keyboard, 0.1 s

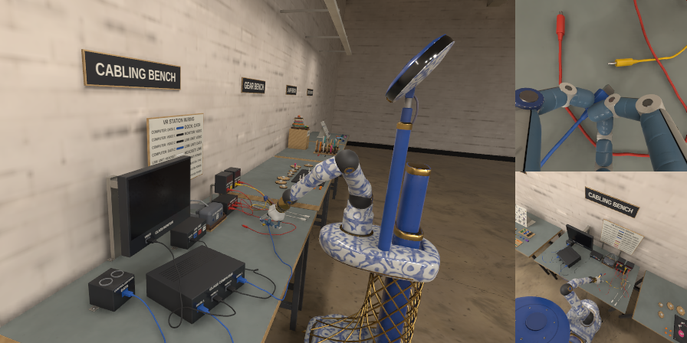R 91 653 1516, -34 77 54, 90 10 42, 9, tips 0 -17 133, -5 -3 125, -11 11 132. Base. Camera 702, 1 24 97, 100 -6 0

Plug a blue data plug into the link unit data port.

> r1 w5 e1 j4 x9
